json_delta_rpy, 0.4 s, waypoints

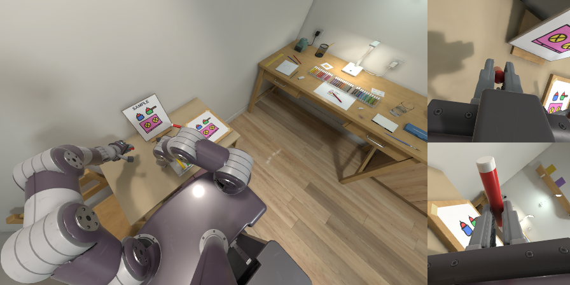R 493 -227 133, 38 -91 17, -48 -4 88, 16. L 583 79 140, 45 -37 -81, 13 -88 47, 16. Base. Camera -7 -42 863, 36 -32 -88, -66 -75 0

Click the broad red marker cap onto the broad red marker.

{"right": {"position": {"x": -6.4, "y": 46.1, "z": 0.1}, "rotation": {"roll": -18.6, "pitch": 28.7, "yaw": 5.5}, "grip": 0.00}, "left": {"position": {"x": -29.6, "y": -83.1, "z": 46.3}, "rotation": {"roll": -3.9, "pitch": 13.8, "yaw": -31.7}, "grip": 0.00}, "base": {"forward": -0.1, "left": -0.1, "turn_left": 0.0}}
